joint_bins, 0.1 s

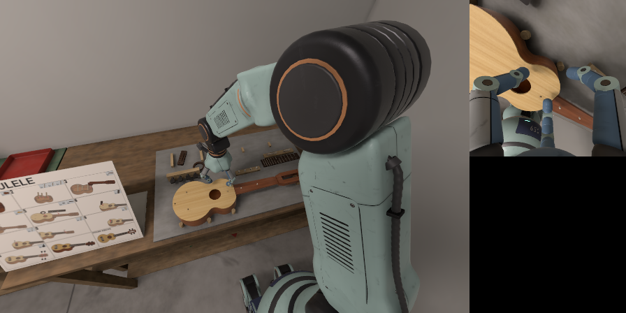R joints -19 20 110 -3 43 105, 415 151 101, 0 1 -100, 10 -99 -1, 64, tips 0 -40 147, 35 20 147, -35 20 146. Torso joints 263. Base. Camera 47 190 667, 62 -16 -77, -26 -97 0

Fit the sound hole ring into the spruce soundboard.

126 140 109 128 135 122 116 128 128 128 128 128 128 128 128 128 128 128 128 128
